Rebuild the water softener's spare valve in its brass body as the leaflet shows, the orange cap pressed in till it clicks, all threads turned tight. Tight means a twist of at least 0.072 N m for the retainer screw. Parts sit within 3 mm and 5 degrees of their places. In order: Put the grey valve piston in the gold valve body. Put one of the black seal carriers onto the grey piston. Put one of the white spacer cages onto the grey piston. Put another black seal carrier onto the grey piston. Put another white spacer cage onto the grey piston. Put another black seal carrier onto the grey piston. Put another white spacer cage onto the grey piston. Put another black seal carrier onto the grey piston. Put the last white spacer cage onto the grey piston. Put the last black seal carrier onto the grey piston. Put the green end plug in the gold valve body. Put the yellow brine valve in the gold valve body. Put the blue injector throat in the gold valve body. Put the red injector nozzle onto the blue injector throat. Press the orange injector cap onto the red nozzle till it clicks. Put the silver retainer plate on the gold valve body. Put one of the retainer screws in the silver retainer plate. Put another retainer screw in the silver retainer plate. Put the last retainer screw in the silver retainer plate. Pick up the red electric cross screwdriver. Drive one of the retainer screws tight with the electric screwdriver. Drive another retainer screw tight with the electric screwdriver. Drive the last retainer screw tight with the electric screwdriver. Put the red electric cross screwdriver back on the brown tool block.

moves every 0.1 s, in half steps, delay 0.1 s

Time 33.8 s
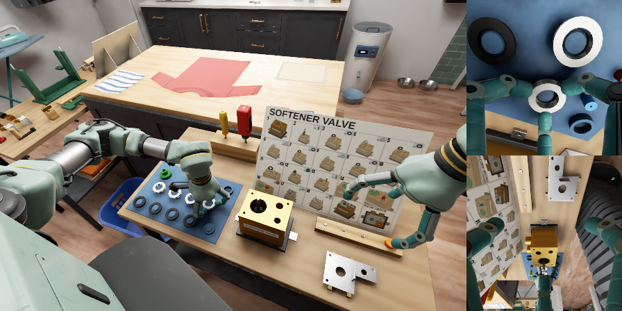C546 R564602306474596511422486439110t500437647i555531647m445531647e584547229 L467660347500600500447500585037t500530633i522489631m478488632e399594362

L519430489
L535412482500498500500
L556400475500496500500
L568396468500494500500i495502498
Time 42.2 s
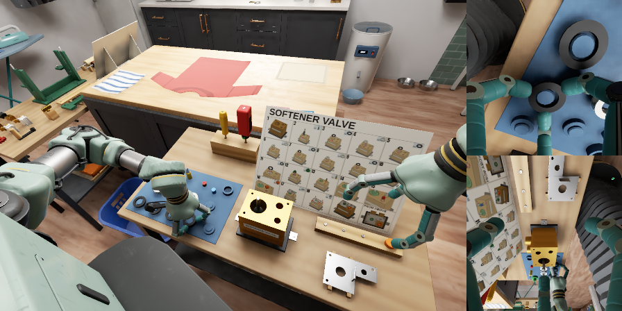C546 R564602306474596511422486439110t500437647i555531647m445531647e584547229 L453661333500600500439500580037t500530634i522488632m479488631e387596358

L504464496m506505498
L518438497
L538418494t500494497i493505497m506506497
L564408494
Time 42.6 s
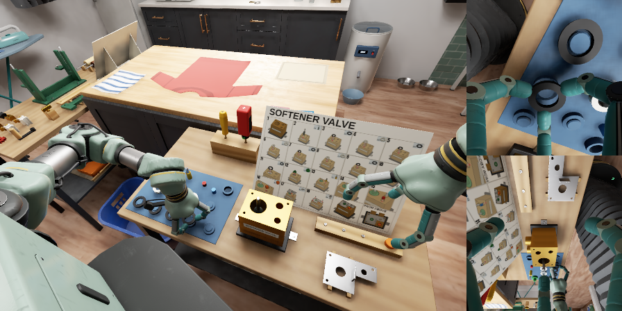C546 R564602306474596511422486439110t500437647i555531647m445531647e584547229 L453657333500600500439500579036t500529633i521488633m479488633e388594360

L587404491
L601404490
L607404488i495506497
L611406488
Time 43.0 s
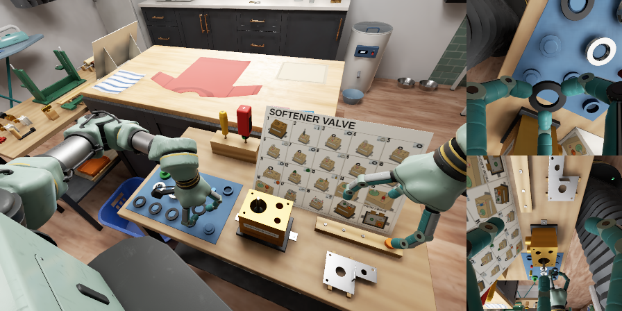C546 R564602306474596511422486439110t500437647i555531647m445531647e584547229 L466642332500600500439500580036t500530633i521488633m479488633e404589365

L613410488
L615420489m506506496
L615432489
L603448490
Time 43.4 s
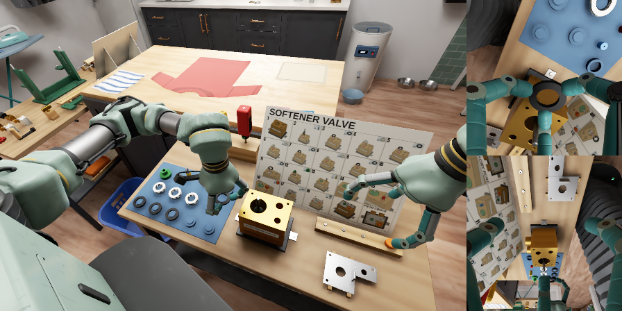C546 R564602306474596511422486439110t500437647i555531647m445531647e584547229 L485627331500600500439500580036t500530633i521489633m479489633e427581366

L583464491
L560480493m505507497
L548494495
L538514496
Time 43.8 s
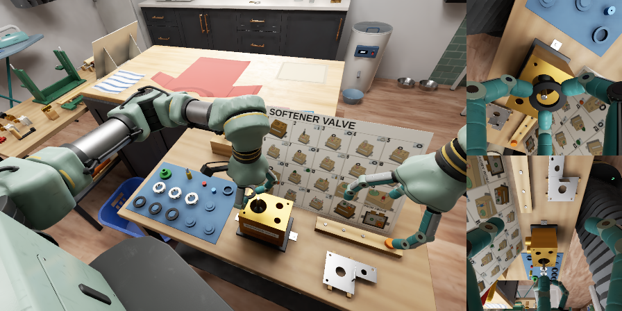C546 R565602306474596511422486439110t500437647i555531647m445531647e584547229 L501620329500600500439500580036t500530633i521489633m479489632e442575364

L524534497
L512552499i496506498m506506497
L502560500
L498560500
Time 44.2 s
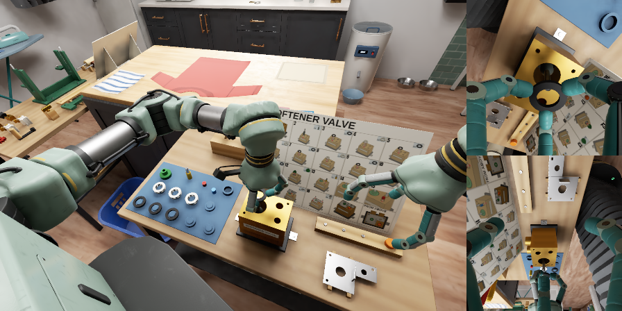C546 R564602306474596511422486439110t500437647i555531647m445531647e584547229 L507624329500600500439500580036t500530633i521489633m478490633e446577361

L496556500
L496542500
L498524498
hold
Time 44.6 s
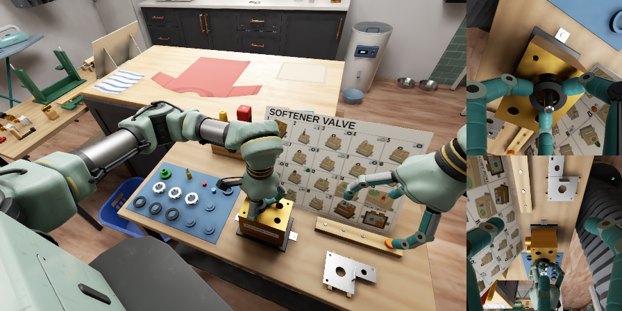C546 R564602306474596511422486439110t500437647i555531647m445531647e584547229 L507634329500600500440500580036t500531633i522490633m479490633e445584360

L498500498
hold
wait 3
L496500500
hold
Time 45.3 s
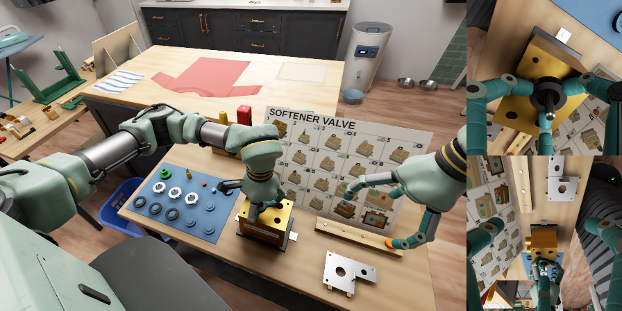C546 R564602306474596511422486439110t500437647i555531647m445531647e584547229 L507635329500600500439500580036t500531633i522490633m479490633e445585360

hold
L496498500t500496499i497503499m503503499
Lt500501500i500501500m501500500
Lt500501501i502499500m499499500
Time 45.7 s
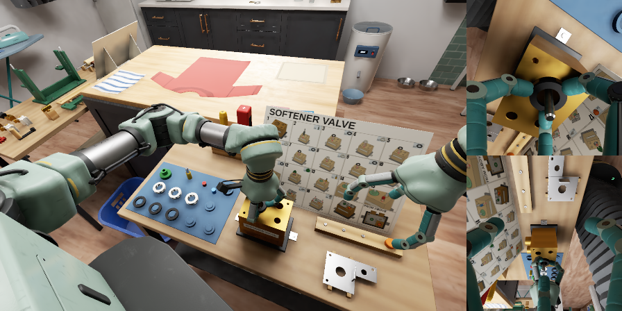C546 R564602306474596511422486439110t500437647i555531647m445531647e584547229 L507635329500600500439500580036t500531633i522490633m479490633e444585360

Lt500502504i503499500m497499500
Lt500504506i504498500m496498500
L498496498t500506507i507495501m492496501
L498480498t500510507i507495502m494495502
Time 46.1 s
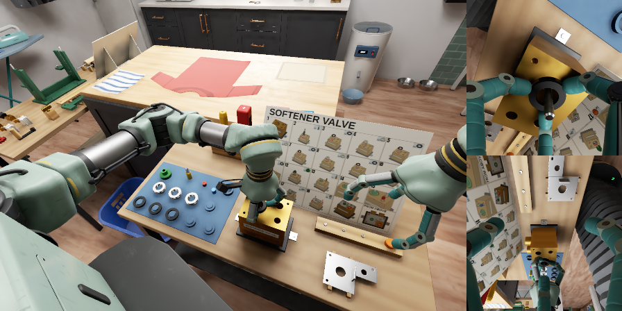C546 R564602306474596511422486439110t500437647i555531647m445531647e584547229 L507635329500600500439500580041t500532635i525488633m476488633e444585360

L496460500t500509504i504496502
L492436504t500508502i501498501
L486422505t500499498
L476432507t500495496
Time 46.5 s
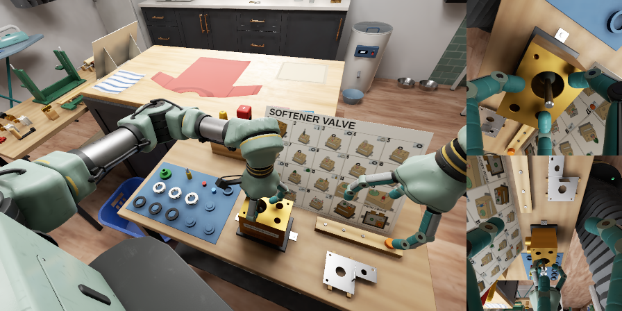C546 R565602306474596511422486439110t500437647i555531647m445531647e584547229 L507630329500600500439500580057t500541640i530484635m471484635e445581361

L467454510500502500500t500493495
L457480516
L445498523500504500500
L426518532
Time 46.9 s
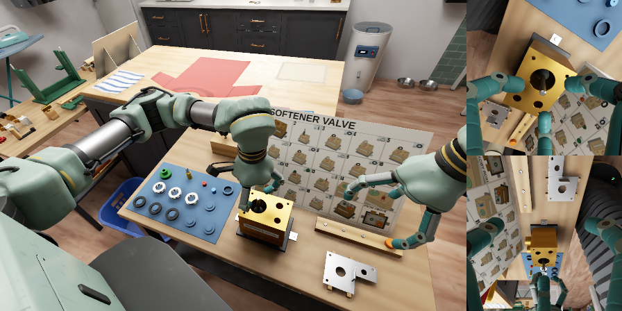C546 R564602306474596511422486439110t500437647i555531647m445531647e584547229 L502621331500600500440500580052t500534635i530483635m470483635e441575364

L408534539500504500500
L395552544500504502500
L391562544500504502500
L393570544500504502500
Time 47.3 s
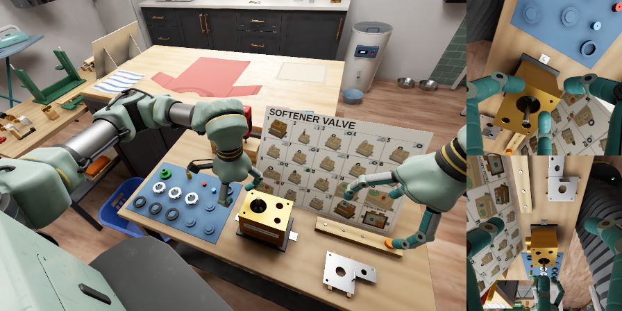C546 R564602306474596511422486439110t500437647i555531647m445531647e584547229 L489626337500600500442500581052t500534635i530483635m470483635e426578367

L395572544500504500500
L397574544500506500500
L397574544
L400572540500506500500
